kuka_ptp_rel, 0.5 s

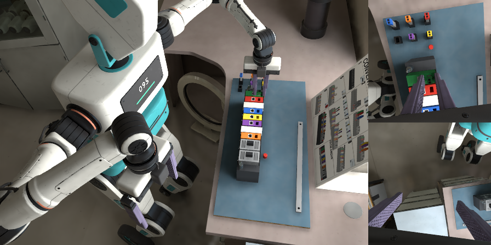R joints 139 57 -104 107 -56 108 -127, 360 -275 412, 0 0 -100, 0 100 0, 128. L joints 97 80 -107 116 87 -81 -36, 373 388 124, 0 0 -100, 95 31 0, 24. Torso joints 307. Base. Camera 658 -513 1138, -38 50 -78, 87 48 -11

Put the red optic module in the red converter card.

R: PTP_REL {A1 -0.02, A2 -0.06, A3 0.00, A4 0.00, A5 0.00, A6 -0.03, A7 0.04}
L: PTP_REL {A1 2.37, A2 3.47, A3 2.77, A4 -0.56, A5 2.20, A6 -4.73, A7 -4.23}
L: GRIP(26.9)
